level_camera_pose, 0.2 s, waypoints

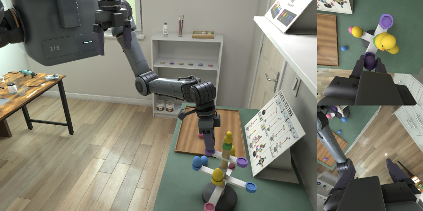R -152 215 802, 0 100 0, -76 0 -65, 94. L 186 554 716, 20 98 -6, -30 0 -95, 35. Base. Camera 816, -1 48 88, 100 1 0
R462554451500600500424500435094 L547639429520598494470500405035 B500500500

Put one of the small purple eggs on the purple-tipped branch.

L547639429520598494470500404021
